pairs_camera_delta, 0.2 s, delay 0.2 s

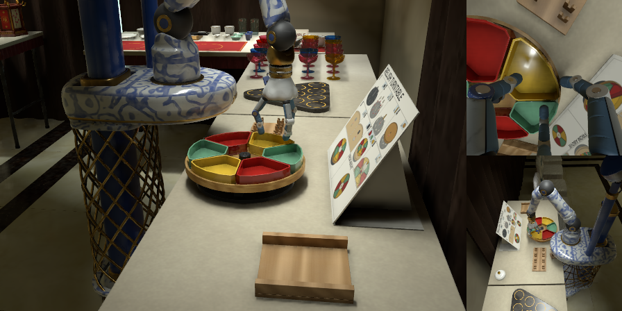R 125 -68 1333, 2 92 38, 98 5 -18, 68, tips 0 -48 147, 32 19 147, -35 20 147. Base. Camera 574, -2 -92 -39

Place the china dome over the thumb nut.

position x=+77 y=-27 z=+72 rotation rx=+0.2 ry=+0.0 rz=-0.3 grip=-23 thumb thumb_x=+0 thumb_y=+14 thumb_z=+0 index index_x=-7 index_y=-4 index_z=+0 middle middle_x=+10 middle_y=-5 middle_z=+0 | base forward=+0 left=+0 turn_left=+0.0
